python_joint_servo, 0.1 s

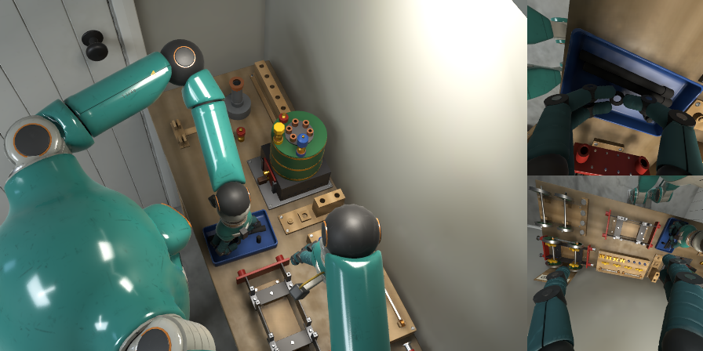R joints 126 98 -73 120 129 -109 -34, 294 -303 405, 1 -1 -100, 0 100 -1, 126, tips 0 -75 146, 12 74 147, -12 74 147. L joints 104 27 -103 115 -98 62 111, 304 -11 23, 0 1 -100, 100 3 0, 11, tips 0 19 130, 12 -8 131, -12 -11 131. Torso joints 471. Base. Camera 30 -445 1277, 31 38 -87, 80 -61 2
right.servo_j([2.200, 1.716, -1.275, 2.102, 2.244, -1.906, -0.588])
right.gripper.move(0.126)
right.move_thumb(0.000, -0.075, 0.146)
right.move_index(0.012, 0.074, 0.147)
right.move_middle(-0.012, 0.074, 0.147)
left.servo_j([1.812, 0.479, -1.789, 1.999, -1.705, 1.088, 1.938])
left.gripper.move(0.011)
left.move_thumb(0.000, 0.019, 0.130)
left.move_index(0.012, -0.008, 0.131)
left.move_middle(-0.012, -0.011, 0.131)
torso.move(0.471)
base.move(0.000, 0.000, 0.000)

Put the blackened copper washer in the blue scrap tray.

left.servo_j([1.811, 0.478, -1.790, 1.999, -1.708, 1.087, 1.940])
left.gripper.move(0.009)
left.move_thumb(0.000, 0.016, 0.128)
left.move_index(0.012, -0.009, 0.131)
left.move_middle(-0.012, -0.010, 0.130)
